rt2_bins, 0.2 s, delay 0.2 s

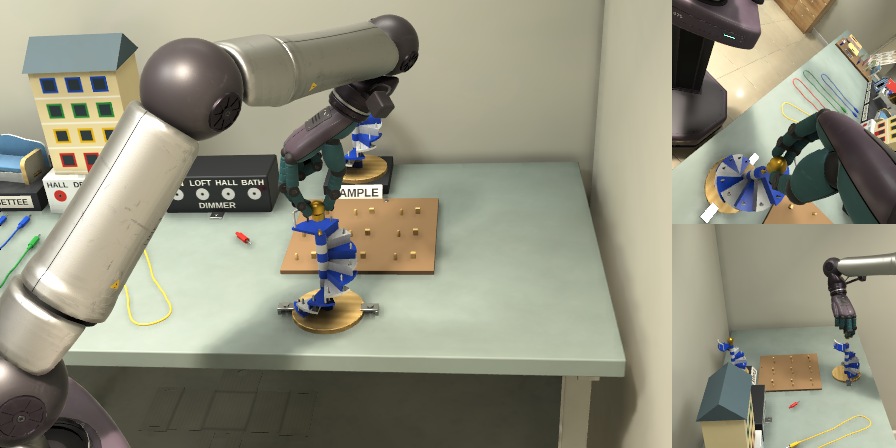R 531 115 984, 0 0 -100, -85 53 0, 14, tips 15 33 124, 24 62 126, 6 61 125, -10 43 56, -22 41 51. Base. Camera -50 -759 1549, 50 71 -50, 79 -61 -8

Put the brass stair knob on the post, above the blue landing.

0 128 128 122 128 129 124 255 128 128 128 128 128 128 128 128 128 128 128 128 128 128 128 128 128 128
